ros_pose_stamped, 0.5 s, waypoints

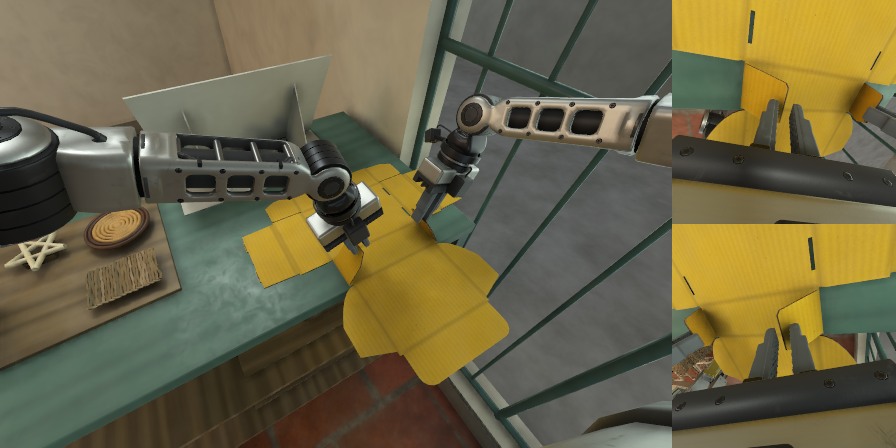R 482 -272 890, -9 31 -95, 28 -90 -33, 15. L 435 -126 892, 10 -31 -94, 28 -90 33, 15. Base. Head -12 49. Camera 116 -16 1327, 65 -14 -75, -21 -98 0
right_pose: {position: {x: 0.4816, y: -0.2720, z: 0.8904}, orientation: {x: -0.975, y: -0.147, z: 0.024, w: 0.164}}
right_gripper: {position: 0.0152}
left_pose: {position: {x: 0.4350, y: -0.1259, z: 0.8925}, orientation: {x: 0.975, y: 0.148, z: 0.029, w: 0.163}}
left_gripper: {position: 0.0151}
base: {forward: 0.0000, left: 0.0000, turn_left: 0.000}
head: {pan: -0.208, tilt: 0.849}

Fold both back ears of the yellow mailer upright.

right_pose: {position: {x: 0.4750, y: -0.2522, z: 0.8614}, orientation: {x: -0.968, y: -0.145, z: 0.032, w: 0.204}}
left_pose: {position: {x: 0.4416, y: -0.1452, z: 0.8643}, orientation: {x: 0.967, y: 0.147, z: 0.036, w: 0.206}}
left_gripper: {position: 0.0152}
